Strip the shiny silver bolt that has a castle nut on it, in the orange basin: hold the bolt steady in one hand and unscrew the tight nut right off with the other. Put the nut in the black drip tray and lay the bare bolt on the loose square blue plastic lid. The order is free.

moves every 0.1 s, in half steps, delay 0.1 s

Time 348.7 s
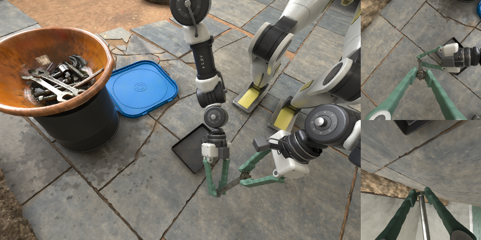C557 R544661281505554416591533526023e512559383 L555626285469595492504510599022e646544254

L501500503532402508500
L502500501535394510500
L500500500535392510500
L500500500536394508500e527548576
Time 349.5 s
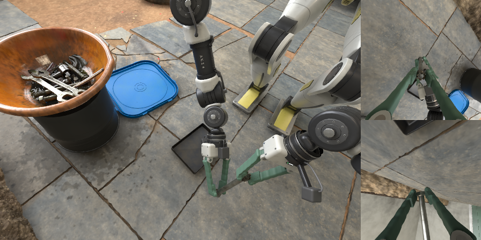C557 R545661281505554416591533527023e513559383 L555626285468594492405468504022e658562282

L500500500536392508500
L499500502535394507500
L501500503535394507500
L501500503535392510500
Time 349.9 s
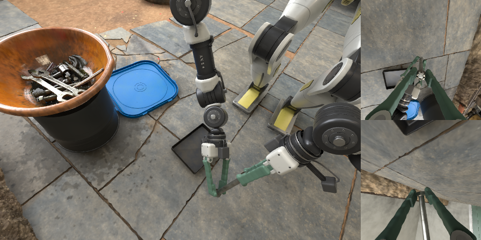C557 R544661281505554416591533527023e513559383 L555626285469595492436472429022e660567300

L499500502535392510500
L499500502535394510500
L499500502536394508500
L499500502536394508500
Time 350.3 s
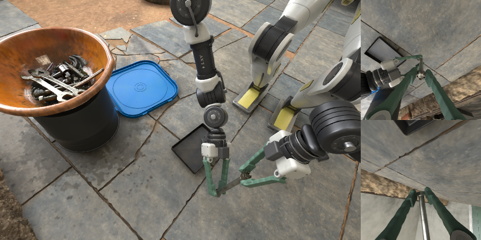C557 R544661281505554416591533527023e513559383 L556626285468594491509494401022e662569312

L499500502535394510500
L499500502535392510500
L499500502535392510500
L496498503535394507500
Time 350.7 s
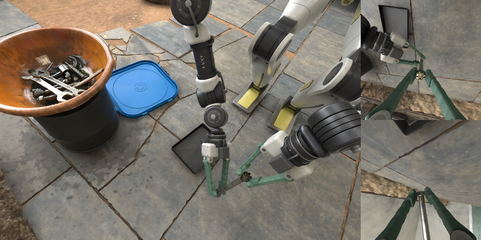C557 R544661281505554416591533526023e513559383 L556626285468594492576520439022e660569321

L497500501535394507500
L499500502534400509500
L499500502529410509500
L499500502520438504500
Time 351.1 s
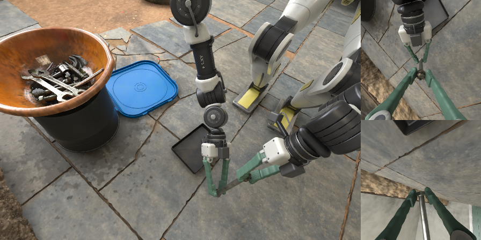C557 R544661281505554416591533526023e513559383 L556626285468594492593533514022e656568328

L497500501509472500500
hold
hold
hold
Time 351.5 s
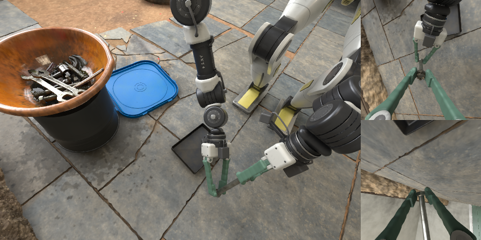C557 R544661281505554416591533526023e513559383 L555626285468594491588533534022e655568329

hold
hold
hold
hold
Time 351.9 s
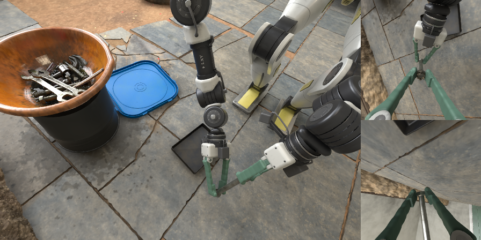C557 R544661281505554416591533526023e513559383 L555626285468594491588533534022e655568328

hold
hold
hold
hold
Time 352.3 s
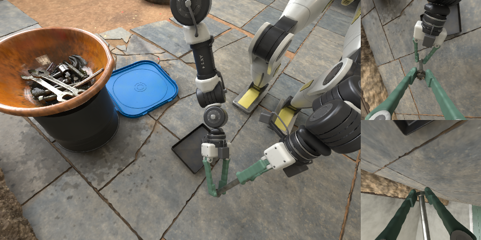C557 R544661281505554416591532526023e513559383 L555626285468594491588533534022e655568328

hold
hold
hold
hold
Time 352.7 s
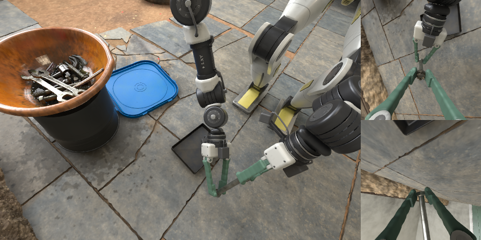C557 R544661281505554416591532526023e513559383 L555626285468594491588533534022e655568328

hold
hold
hold
hold
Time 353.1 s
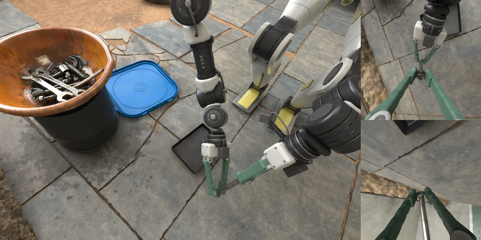C557 R544661281505554416591532526023e513559383 L555626285468594491588533534022e655568328

hold
hold
hold
hold
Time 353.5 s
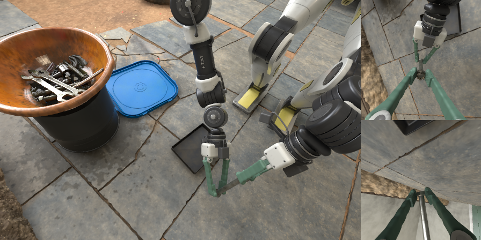C557 R544661281505554416591532526023e513559383 L555626285468594491588533534022e655568328

hold
hold
hold
hold
